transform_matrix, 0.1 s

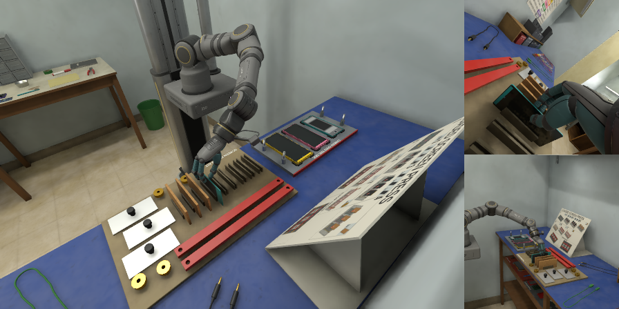R 539 -251 853, 1 -26 -97, 1 -97 26, 12, tips 13 27 104, 20 52 105, 6 52 105. Base. Camera 945 -419 1288, -64 41 -64, 60 80 -9
matrix: 1.000 0.011 0.005 0.539 0.012 -0.966 -0.258 -0.251 0.002 0.258 -0.966 0.853; gripper: 0.012; thumb: 0.013 0.027 0.104; index: 0.020 0.052 0.105; middle: 0.006 0.052 0.105
base: 0.000 0.000 0.000

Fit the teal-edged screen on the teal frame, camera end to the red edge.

matrix: 1.000 0.011 0.007 0.538 0.013 -0.966 -0.257 -0.251 0.004 0.257 -0.966 0.849
